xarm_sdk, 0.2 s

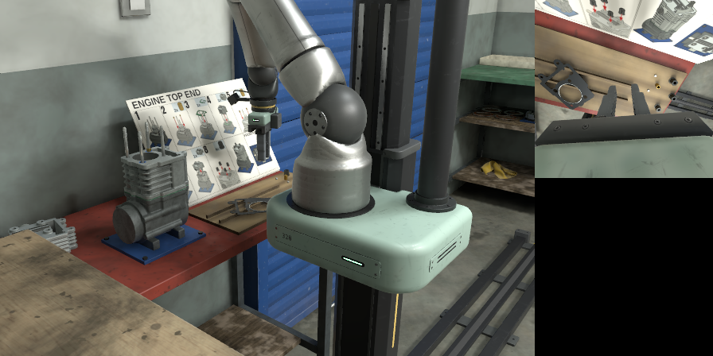R -200 -377 845, 1 0 -100, -93 -38 -1, 24. Base. Camera 806 509 1273, -71 -62 -35, -65 76 -1
arm.set_servo_cartesian([-199.7, -376.8, 844.9, -179.6, 0.1, -67.9])
arm.set_gripper_position(182)
base.move(0.0, 0.0, 0.0)

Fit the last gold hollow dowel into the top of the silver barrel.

arm.set_servo_cartesian([-246.1, -375.9, 822.9, -180.1, 0.1, -74.4])
